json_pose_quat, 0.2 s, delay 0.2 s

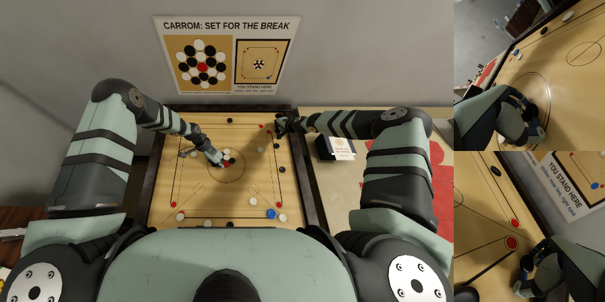R 592 -259 -2, 1 0 -100, 97 25 1, 20, tips 13 17 90, 14 62 91, 6 36 62, -8 34 55. L 411 54 -3, 0 0 -100, 50 87 0, 15, tips 14 -20 91, 15 -58 91, 6 -38 54, -8 -35 48. Base. Head 0 62. Camera 118 -1 683, 47 0 -88, 0 -100 0
{"right": {"position": [0.592, -0.259, -0.002], "rotation": [0.006, 0.614, 0.789, 0.002], "gripper": 0.020, "thumb": [0.013, 0.017, 0.090], "index": [0.014, 0.062, 0.091], "middle": [0.006, 0.036, 0.062], "ring": [-0.008, 0.034, 0.055]}, "left": {"position": [0.411, 0.054, -0.003], "rotation": [0.001, 0.257, 0.966, 0.000], "gripper": 0.015, "thumb": [0.014, -0.020, 0.091], "index": [0.015, -0.058, 0.091], "middle": [0.006, -0.038, 0.054], "ring": [-0.008, -0.035, 0.048]}, "base": [0.000, 0.000, 0.000], "head": [-0.001, 1.082]}

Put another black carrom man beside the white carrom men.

{"right": {"position": [0.591, -0.259, -0.006], "rotation": [0.004, 0.614, 0.789, -0.001], "gripper": 0.012, "thumb": [0.014, 0.021, 0.090], "index": [0.014, 0.056, 0.091]}, "left": {"gripper": 0.017, "thumb": [0.014, -0.019, 0.091], "index": [0.015, -0.059, 0.091], "ring": [-0.008, -0.034, 0.049]}}
